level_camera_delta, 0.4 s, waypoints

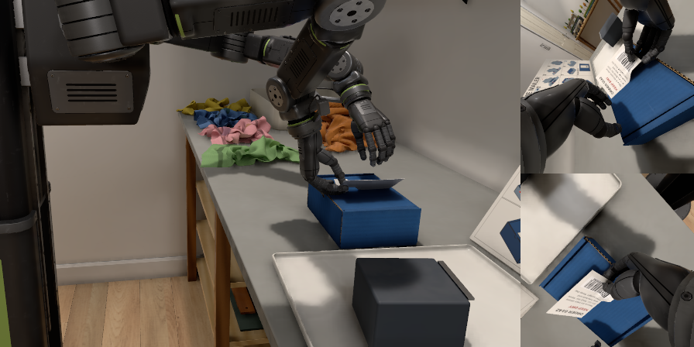R 166 293 950, 86 50 13, -47 86 -22, 0, tips 10 43 101, 19 50 106, 9 54 108, -10 51 102, -22 53 92. L 232 273 1055, 21 98 2, -28 4 96, 36, tips 13 -15 105, 17 -63 105, 3 -64 105, -11 -64 102, -23 -66 92. Base. Camera 390, 1 28 96, 100 -3 0

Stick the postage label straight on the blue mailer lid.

R497501503500498500501t500503499i500497500m498493499r500502500l499505500 L513503435501500500500t499500500m500500500r500500500l500500500 B500500500
